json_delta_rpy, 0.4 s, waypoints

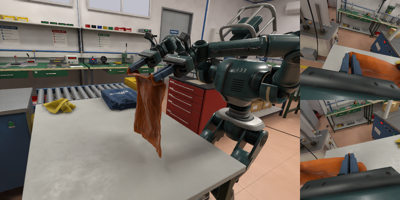R 677 -85 1168, 88 0 -48, 0 -100 1, 4. L 672 100 1168, 90 -1 -43, -1 -100 0, 8. Base. Camera 971 560 1274, -49 -81 -33, -86 50 6

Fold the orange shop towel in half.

{"right": {"position": {"x": 51.6, "y": -4.0, "z": -7.5}, "rotation": {"roll": -0.2, "pitch": -0.4, "yaw": 0.0}, "grip": 0.00}, "left": {"position": {"x": 52.4, "y": -0.3, "z": -8.5}, "rotation": {"roll": 0.2, "pitch": -0.6, "yaw": 0.0}, "grip": 0.06}}
